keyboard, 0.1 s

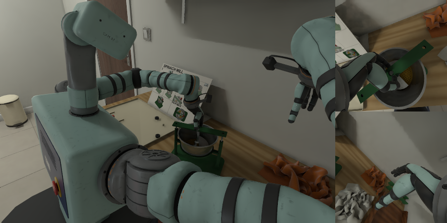R 323 233 406, 0 100 0, 75 0 66, 81, tips 13 -10 103, 18 89 104, 3 89 105. L 128 457 642, 1 87 -50, -40 -45 -80, 10, tips 14 -22 92, 15 -51 92, 5 -38 54. Base. Camera 629, 0 50 87, 100 0 0

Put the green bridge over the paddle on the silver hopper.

L> a1 s1 j1 x10
